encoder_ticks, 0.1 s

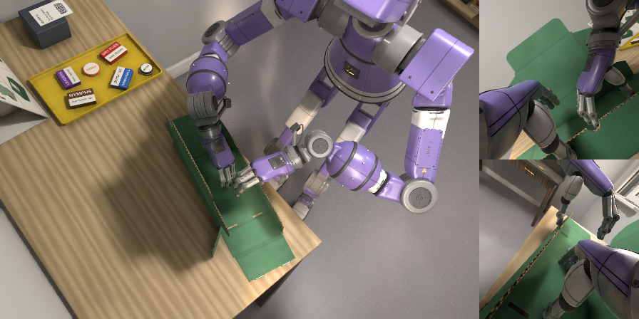R joints 52 37 -31 104 67 -73 -38, 466 -118 17, 2 1 -100, 31 95 1, 83, tips 15 -1 125, 21 96 126, 3 96 126, -13 97 122. L joints 63 34 -66 125 -2 -64 57, 481 -13 86, 38 -18 -90, -82 39 -43, 85, tips 14 4 124, 21 -96 125, 4 -96 125, -13 -97 122. Torso joints 406. Base. Camera 1014 217 1201, -45 -23 -87, -64 76 13
2642,2465,1693,3228,2807,1215,1611,83,15,-1,125,21,96,126,3,96,126,-13,97,122,2767,2438,1293,3467,2021,1325,2694,85,14,4,124,21,-96,125,4,-96,125,-13,-97,122,406,0,0,2048

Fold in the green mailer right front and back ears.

2641,2460,1686,3210,2806,1215,1599,86,12,-1,124,21,96,126,5,102,126,-13,96,122,2835,2381,1292,3376,2151,1287,2643,67,17,-7,125,21,-96,125,4,-96,125,-13,-97,122,406,0,0,2048
